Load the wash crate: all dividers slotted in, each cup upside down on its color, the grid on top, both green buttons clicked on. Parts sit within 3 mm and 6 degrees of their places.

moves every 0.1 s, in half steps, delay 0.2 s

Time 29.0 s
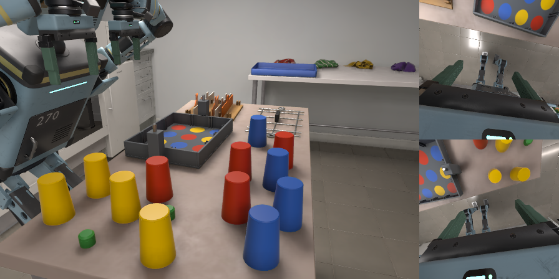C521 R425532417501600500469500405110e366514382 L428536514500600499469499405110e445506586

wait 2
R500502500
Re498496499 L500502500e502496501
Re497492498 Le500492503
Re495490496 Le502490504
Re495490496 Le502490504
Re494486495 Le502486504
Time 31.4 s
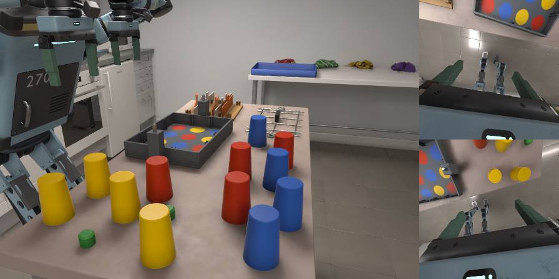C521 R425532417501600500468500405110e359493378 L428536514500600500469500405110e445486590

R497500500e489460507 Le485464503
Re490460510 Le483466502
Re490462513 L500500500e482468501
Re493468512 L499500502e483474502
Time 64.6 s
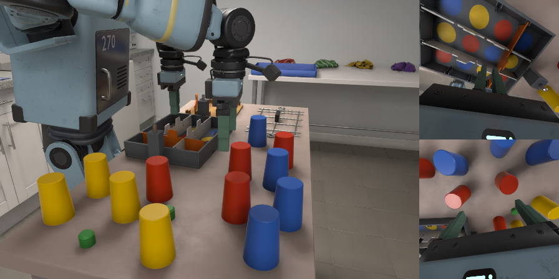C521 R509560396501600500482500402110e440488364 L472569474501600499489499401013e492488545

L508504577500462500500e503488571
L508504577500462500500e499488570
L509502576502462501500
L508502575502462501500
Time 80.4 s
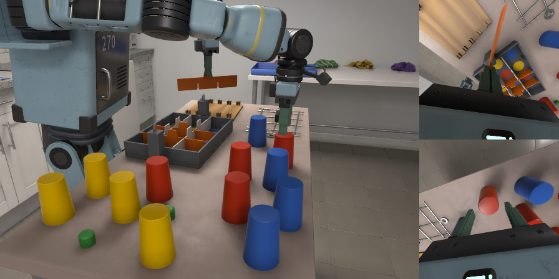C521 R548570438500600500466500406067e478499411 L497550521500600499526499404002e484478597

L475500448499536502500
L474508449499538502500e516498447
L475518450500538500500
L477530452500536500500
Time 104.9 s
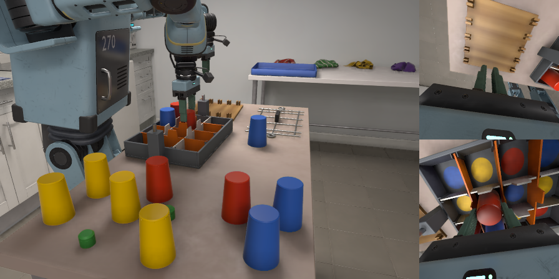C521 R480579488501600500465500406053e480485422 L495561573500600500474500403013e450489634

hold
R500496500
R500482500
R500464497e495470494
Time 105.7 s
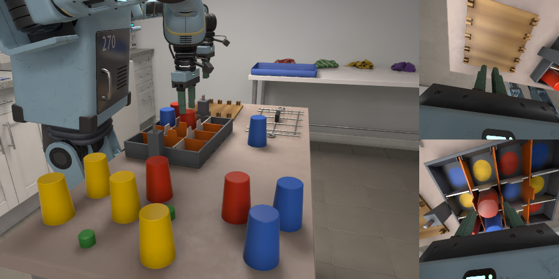C521 R480569487501600500465500406061e479479420 L495561573500600500474500403013e450489634

R473490401e461486406
R474502393e453494400
R472508392499500502500e445500399
R472508392e435504401
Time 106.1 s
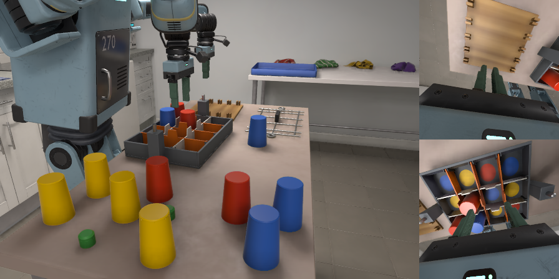C521 R476562469501600500465501406067e472472404 L495561573500600500474500403013e450489634

R474508393e424520395
R474510393e410552387
R474510391e394564389
R475508389e376562398
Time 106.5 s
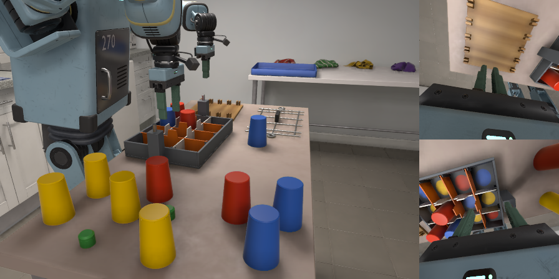C521 R471564446501600500465501406067e458474381 L495561573500600500474500403013e450488634

R472508389e369552418
R472510392e365552435
R475506392
R474508391
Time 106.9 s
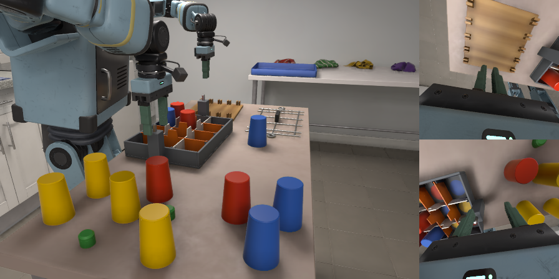C521 R465565423501600500466501406067e432487360 L495561573500600500474500403013e450489634

R474510391
R474508393
R476508398
R477508406499500502500
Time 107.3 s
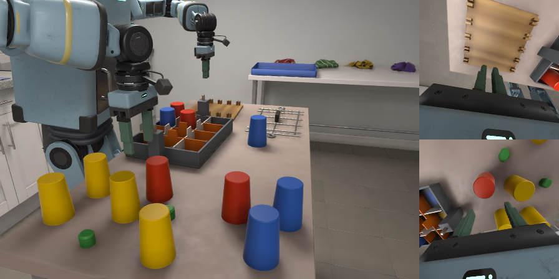C521 R459567399501600500465501406067e403496352 L495561573500600500474500403013e450489634

R483514434
R493516464
R498512486e493508499
hold
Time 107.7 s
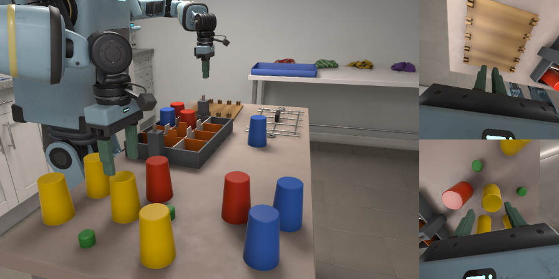C521 R455570382500600500465500406067e385500353 L495561573500600500474500403013e450489634

hold
hold
R500510500
R500520500
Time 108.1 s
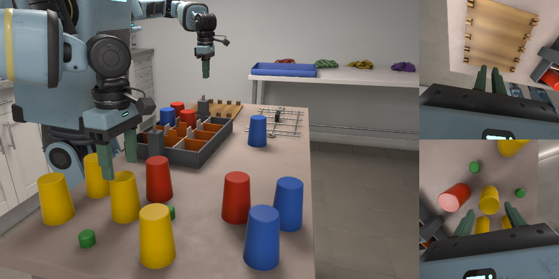C521 R455570381500600500465500406067e384501353 L495561573501600500474500403013e450489635

R500530500
R501536498501500498500
R501534498
R500524500
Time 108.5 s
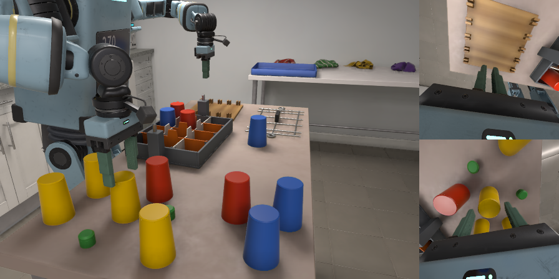C521 R455575381500600500465500406067e386501353 L495561573500600500474500403013e450489634

R500514500
hold
hold
R500498500500500500483
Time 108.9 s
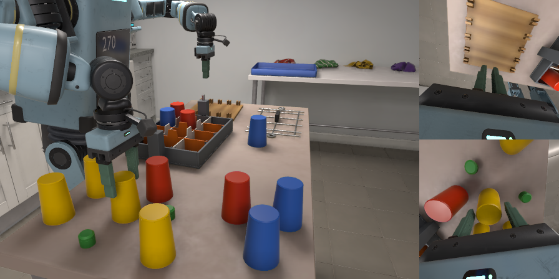C521 R455580381501600500465500406067e387501353 L495561573500600500474500403013e450489634

hold
hold
hold
R502498501
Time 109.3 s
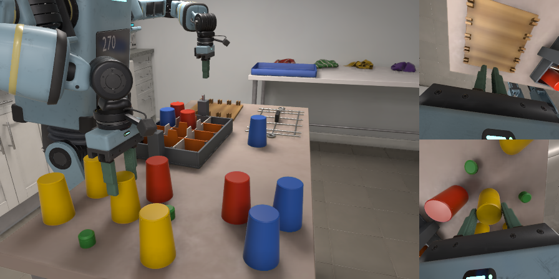C521 R455580381501600500465500406053e387501353 L495561573500600500474500403013e450489634

R502484501
R502464501
R502436507
R506412515
R512400527
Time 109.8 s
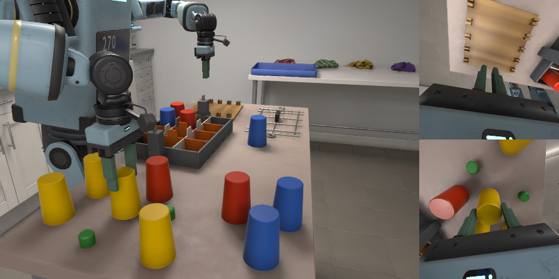C521 R456576381501600500465501406052e386501353 L495561573500600500474500403013e450489634

R519404540
R527416559
R533434574
R541454588
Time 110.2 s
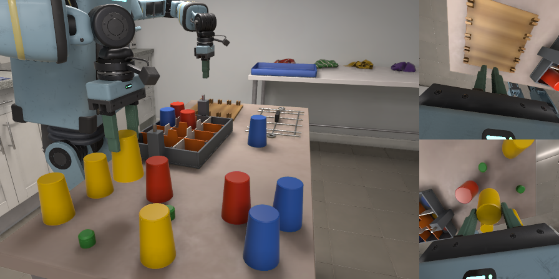C521 R458556387501600500465501406052e388499353 L495561573500600500474500403013e450489634

R543474597e615454509
R544492600e618452518
R544502600e619456529
R544514600e620468541
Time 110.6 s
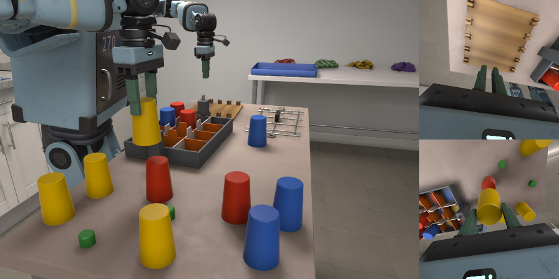C521 R466546405501600500465500406052e409491353 L495561573500600500474500403013e450489634

R544518600e620476551
R545518598e614482561
R544518600e610488570
R545514601e601490576
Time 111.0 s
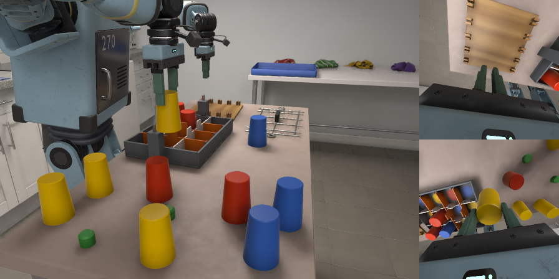C521 R475548426500600500465500406052e434483361 L495561573500600500474500403013e450489634

R543518597e591498578
R543518597e583504585
R544518600e575506589
R544518600
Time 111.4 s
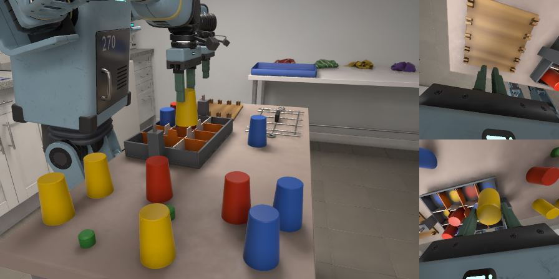C521 R484551448500600500465500406052e457482377 L495561573500600500474500403013e450489634

R542520599
R541518590
R535522578500500497500
R523528551
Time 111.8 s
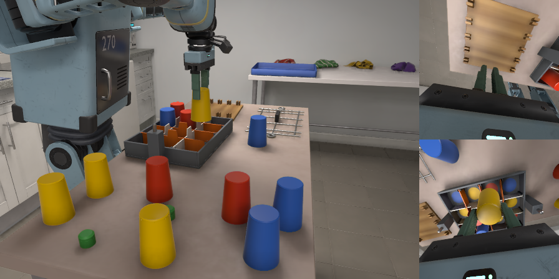C521 R493555469500600500465500406052e472484397 L495561573500600500474500403013e450489634

R510530523
R504520505
hold
hold
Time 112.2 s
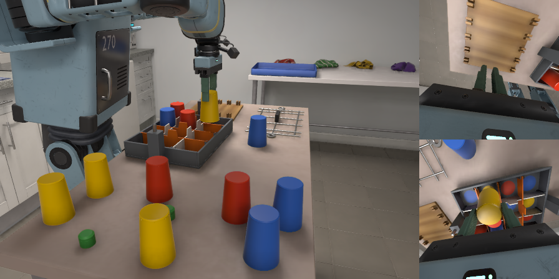C521 R498561482501600500465500406052e477488409 L495561574500600500474500403013e450489634

hold
R498510499
R498524499502500501500
R498540499
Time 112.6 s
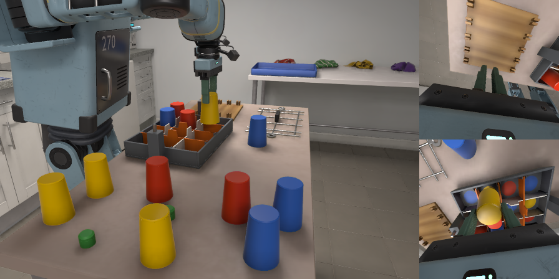C521 R498562482501600500465500406052e477488410 L495561573500600500474500403013e450489634

R500550500e502522507
R499552502
R499544502
R498538499
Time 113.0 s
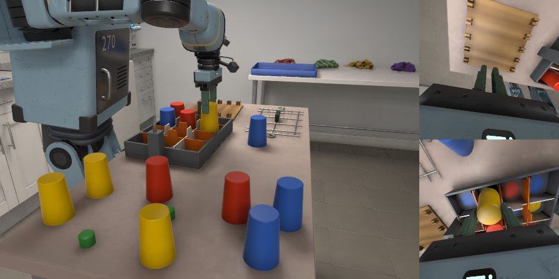C521 R498571482501600501465501406052e478493410 L495561573500600500474500403013e450489634

R500526500
R500514500
R500504500499500502508
hold
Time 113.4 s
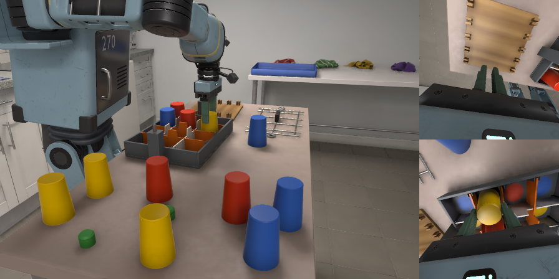C521 R498578482501600501465501406052e478497411 L495561573500600500474500403013e450489634

hold
hold
R500496500
R500482500
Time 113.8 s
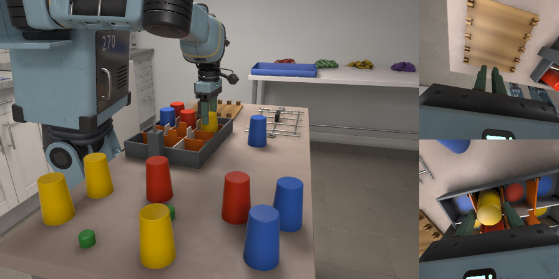C521 R498578482500600500465500406060e478497412 L495561573500600500474500403013e450489634

R501464498
R503446492
R506442479502504501506
R519460449500508500500
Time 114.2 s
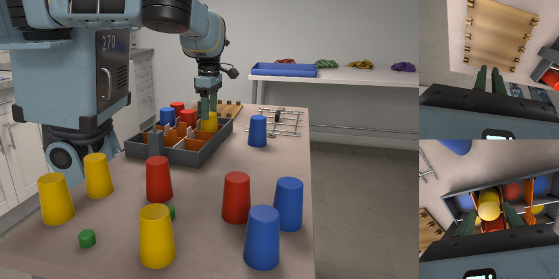C521 R498573481500600500465500406060e478495411 L495561573500600500474500403013e450489634

R530486417500512500500
R537502397500514500500
R538504393500514500500e464496432
R538504393500514500500e464494439
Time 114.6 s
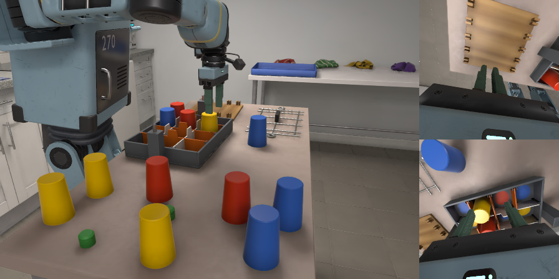C521 R503566468500600501459501409066e474491402 L495561574500600500474500403013e450489634

R538502393500516500500
R539502391500516500500
R539504391497516500500
R540504390497516500500
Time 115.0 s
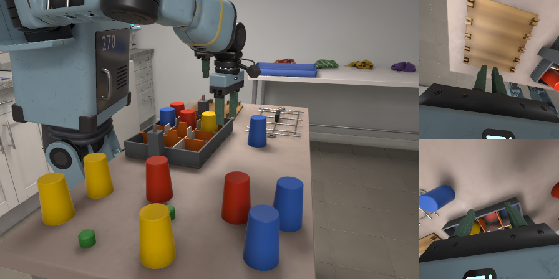C521 R511567445500600501449501414066e466490388 L495561573500600500474500403013e450489634

R539502391500514500500
R539502391500514500500
R538502393498516499500
R539502391498516499500e487502487
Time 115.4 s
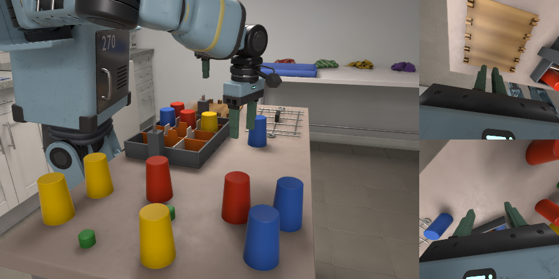C521 R520567422500600501440501420066e460492379 L495561573500600500474500403013e450489634

R539502391498514499500e495502494
R539502391498514499500
R537504394500516500500
R538502395500516500500
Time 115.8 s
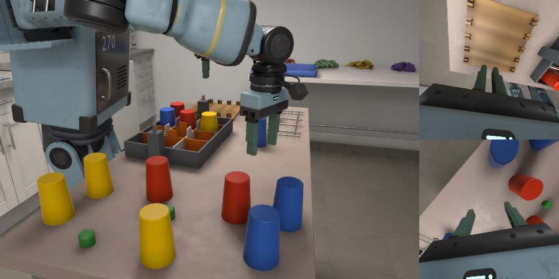C521 R529568398500600500431500427066e457493376 L495561573500600500474500403013e450489634

R534504405498514499500
R524510433498508499500
R514514463498504499500
R507512488
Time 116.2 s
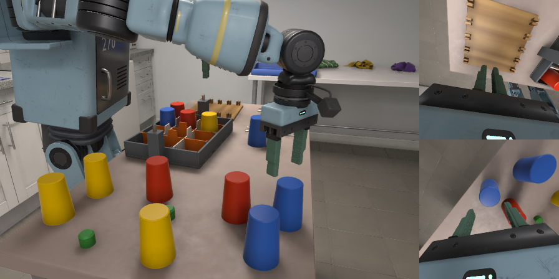C521 R536568377500600501424501435066e460497379 L495561573500600500474500403013e450489634

hold
R502500501
hold
hold
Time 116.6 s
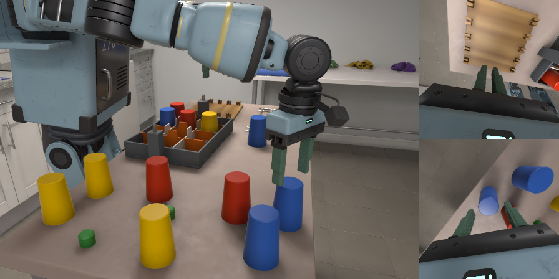C521 R537570374501600500423501436066e462500381 L495561573500600500474500403013e450489634

R500508500
R500518500
R500532503499502502500
R500538503
R502534501
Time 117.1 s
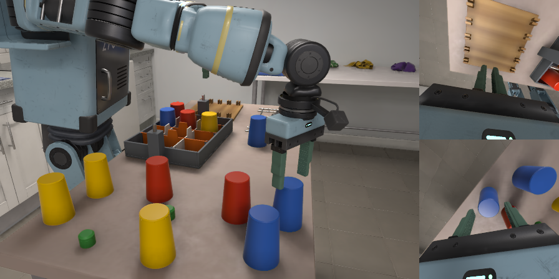C521 R537573374501600500423501436066e462500382 L495561573500600500474500403013e450489634

R501524498
R500512500
hold
hold
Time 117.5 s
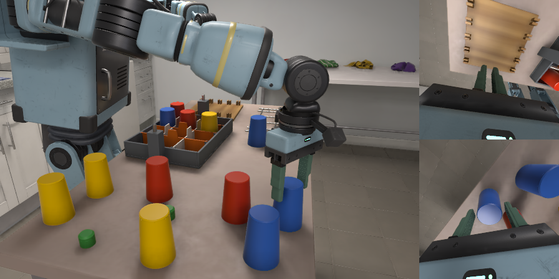C521 R538579375500600500423500437066e463504384 L495561573500600500474500403013e450489634

R500500500500500500483
hold
hold
hold
R499492502
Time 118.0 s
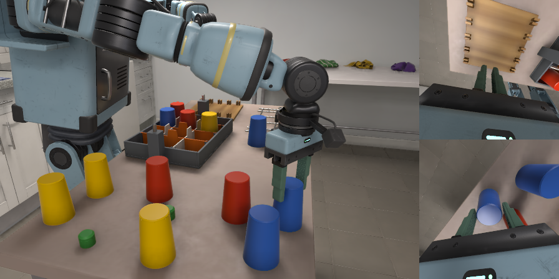C521 R538579375500600500423500437053e463505384 L495561573500600500474500403013e450489634

R499476502
R492462514
R476460537
R459468562
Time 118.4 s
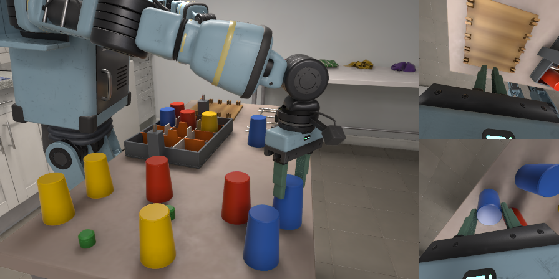C521 R537577375500600500423500437052e463503383 L495561573500600500474500403013e450489634

R447478581e462464460
R440484593503500500500e466468469
R438484596
R439482594502500501500
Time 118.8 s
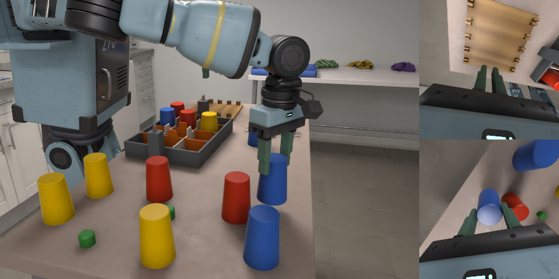C521 R530570386501600499423500437052e456496375 L495561573500600500474500403013e450489634

R439486594
R438484596
R439484594
R439484594
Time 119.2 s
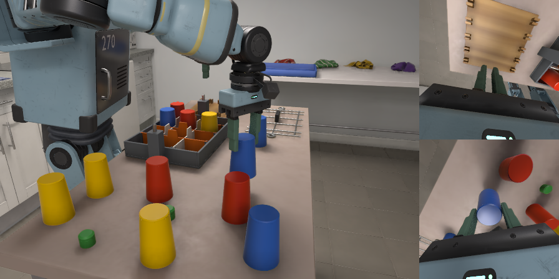C521 R516567407501600500423500437052e451492371 L495561573500600500474500403013e450489634

R439484594e515484514
R441482596e522482520
R441484596e528486527
R439486594e532490530
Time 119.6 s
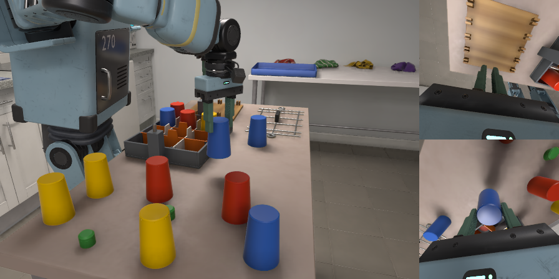C521 R503564427501600500423500437052e452489372 L495561573500600500474500403013e450488634

R439482594e536486538
R439484594e542488548
R440484593e544486554
R441488591
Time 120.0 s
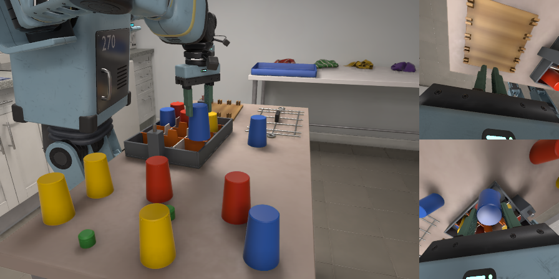C521 R490561447500600500423500436052e459486379 L495561573500600500474500403013e450489634

R447492581
R459500562
R477518536
R492522514
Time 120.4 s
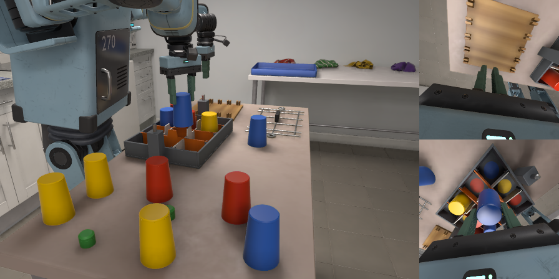C521 R477558466500600500423500437052e469484392 L495561573500600500474500403013e450489634

R498512503
R500502500
hold
hold
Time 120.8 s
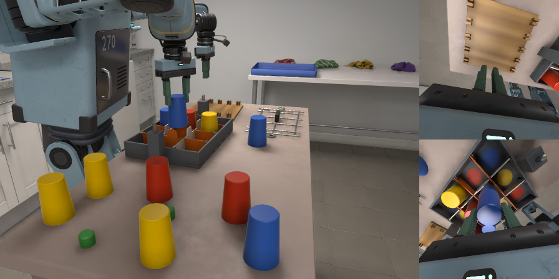C521 R474561471500600500423500437052e471486397 L495561573500600500474500403013e450489634

R500512500
R498526499
R500542497
R501552498498500499500
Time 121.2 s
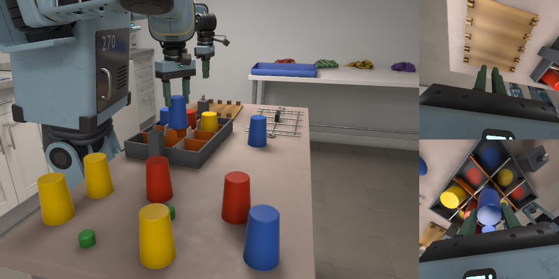C521 R474563471500600500423500437052e471486397 L495561573500600500474500403013e450489634

R500554500e507526511
R498548499
R498538499
R500528500
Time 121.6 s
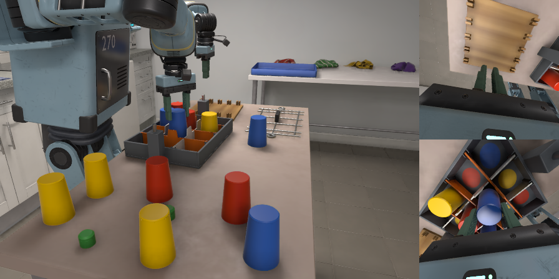C521 R474574471500600499423500437052e473492398 L495561573500600500474500403013e450489634

R500514500
R500504500500498500508
hold
hold
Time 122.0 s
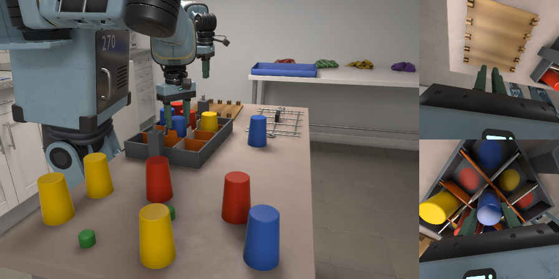C521 R474578471501600499423500437052e473496399 L495561573500600500474500403013e450489634

hold
R500496500
R500484500
R502466497
R509438485
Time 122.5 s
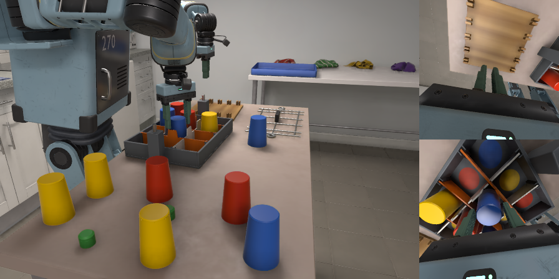C521 R474578470500600499423500436060e473496399 L495561573500600500474500403013e450489634

R515420468
R524426443
R531452421500500500506e447466428
R539478404e439484425
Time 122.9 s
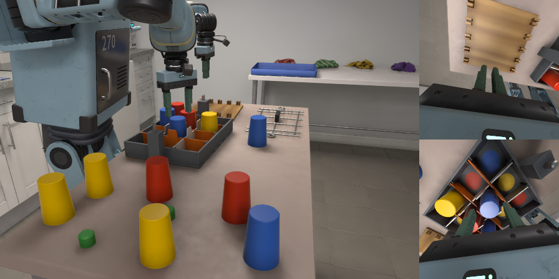C521 R476566467501600499423500436060e470489394 L495561574500600500474500403013e450489634

R543498399e438500429
R543510399e442510437
R543512399e445512447
R541514398500500500500e447512454
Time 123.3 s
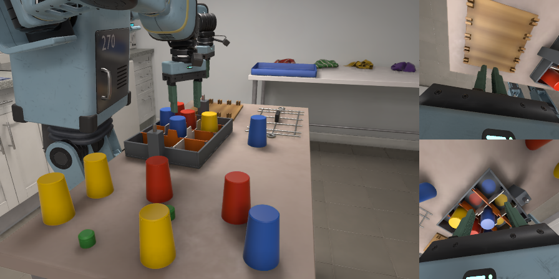C521 R483560448501600500423500436066e458485378 L495561573500600500474500403013e450488634

R543514399e451510462
R543514399e459510468
R542512401
R541514398
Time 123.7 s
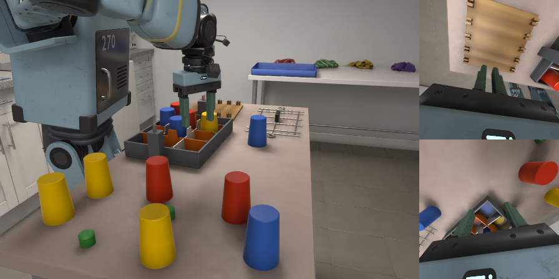C521 R493563426500600500423501436066e447487368 L495561573500600500474500403013e450489634

R543510399
R541514398
R541514398
R542512404e500504500
